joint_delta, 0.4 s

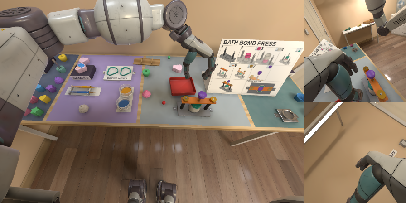R joints 40 51 45 133 73 -62 91, 528 -435 655, 63 78 5, 76 -62 20, 119, tips 21 -14 152, 30 130 154, 6 130 155. L joints 109 26 -89 100 114 -53 -20, 582 -168 208, -28 -10 -96, -2 99 -10, 55, tips 21 -20 153, 34 -96 155, 9 -96 155. Torso joints 467. Base. Head 4 59. Camera 191 5 591, 52 4 -85, 8 -100 0

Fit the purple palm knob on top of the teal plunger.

Rt500500500 L471529507451529521563499t500501500i500500500m500500500 B500500500
